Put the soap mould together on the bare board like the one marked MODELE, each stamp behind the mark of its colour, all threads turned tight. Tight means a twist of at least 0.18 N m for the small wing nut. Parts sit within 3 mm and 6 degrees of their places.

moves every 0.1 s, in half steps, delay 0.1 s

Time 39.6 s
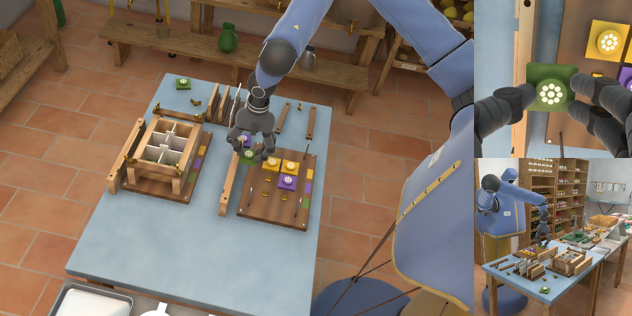C548 R538755471499600500599501484032t500472676i515526678m485526678e586631562

R565544417498510498500e456532467
R552546435498506498500e461536472
R528540463e474532487
R513532484
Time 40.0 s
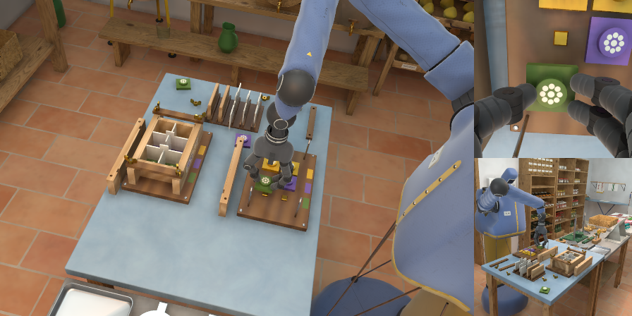C548 R547763460499600500598501480032t500472676i515526678m485526678e577637555

R503516496498502500500
hold
R500498498500500500500
hold
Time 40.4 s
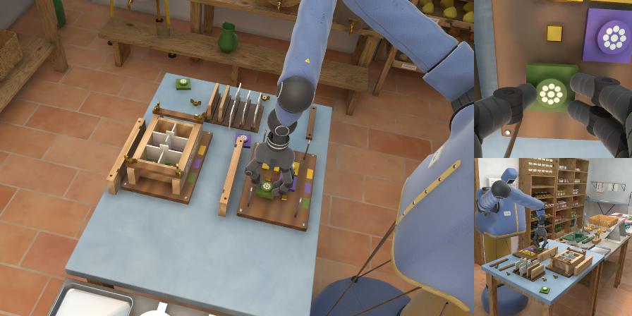C548 R547766459500600499598500479032t500472676i515526678m485526678e577639556

hold
R501504496
R501510494
R501514494500498498500
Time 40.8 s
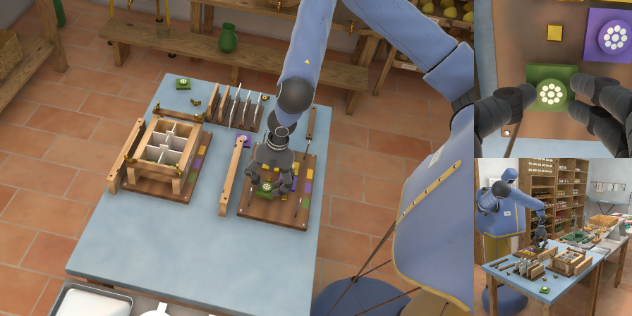C548 R547767459500600500598500479032t500472676i515526678m485526678e576640555

R501512496
R502510498500500500500
R502508498
R502506498
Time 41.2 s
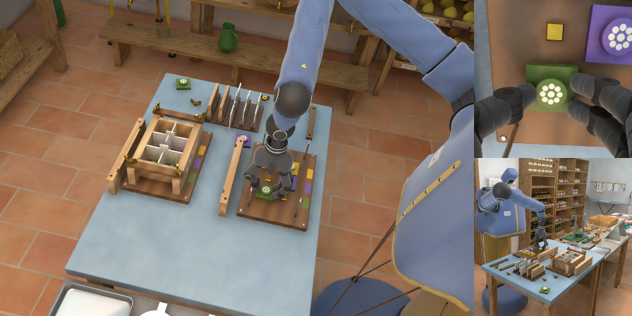C548 R547770459500600499598500480032t500472676i515526678m485526678e575642555

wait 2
Rt500504499i500497499m500497499
Rt500499500i500500501m500500501
Rt500498500i500502500m500502500
Rt500497500i500503500m500503500
hold
Rt500498500i500503500m500503500
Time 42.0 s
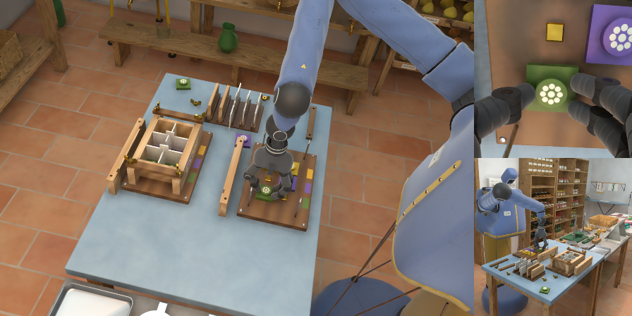C548 R547770459500600499598500480036t500470676i515528678m485528678e575642555

Rm500502500
Rt500498500
R500490498
R500474498
